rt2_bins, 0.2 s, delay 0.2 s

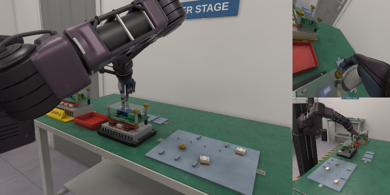R 518 35 124, -1 -1 -100, 87 49 -1, 24, tips 11 21 104, 20 58 105, 5 58 105, -8 34 52, -18 34 46. Base. Camera -59 -476 324, 80 55 -24, 57 -82 2

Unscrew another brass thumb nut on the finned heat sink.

0 128 128 128 129 129 44 183 128 130 128 128 126 128 128 126 128 128 128 129 128 128 129 128 128 128
